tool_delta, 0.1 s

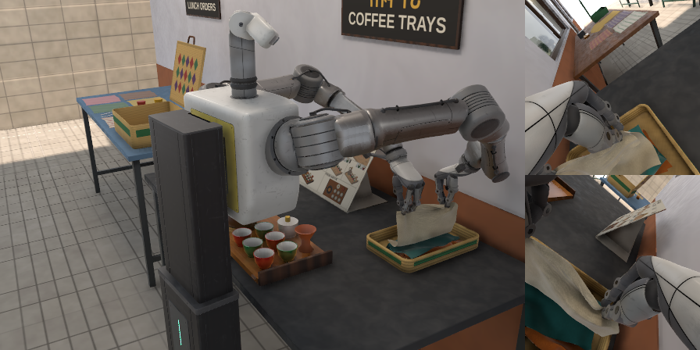R 554 692 1508, 1 100 0, -49 1 87, 0, tips 17 42 135, 26 55 136, 6 55 136, -11 46 60. L 403 671 1424, 0 100 0, -48 0 88, 0, tips 18 -45 134, 26 -57 136, 6 -55 134, -11 -46 60. Base. Camera 828, -1 36 93, 100 4 0

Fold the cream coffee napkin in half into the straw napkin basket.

R500515482500500500500t503523491i496488495m500489494r500499501 L500515483500500500500t502483492i497511496m499507496r500501501 B500500500
